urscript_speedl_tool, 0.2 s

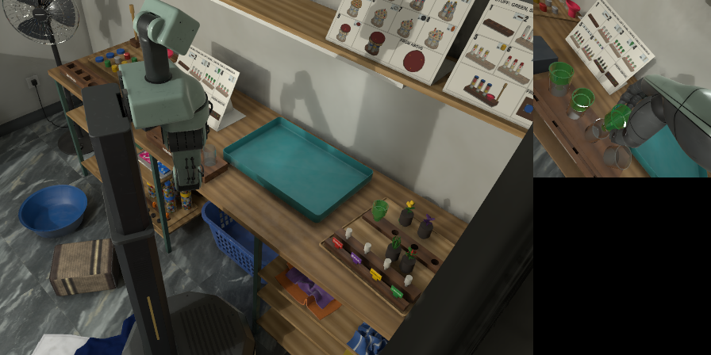R -272 1180 1644, 0 100 -1, 42 1 91, 51, tips 20 21 149, 30 91 150, 7 92 149, -14 52 67. Base. Camera 1400, 2 68 74, 100 -3 0

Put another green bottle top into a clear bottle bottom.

speedl(in_tool([0.020, -0.008, 0.027, 0.00, 0.00, -0.02]), a=5)
rq_move(174)
set_thumb([0.000, 0.000, 0.000])
set_index([0.000, 0.000, 0.000])
set_middle([0.000, 0.000, 0.000])
set_ring([0.000, 0.000, 0.000])
set_base([0.000, 0.000, 0.00])
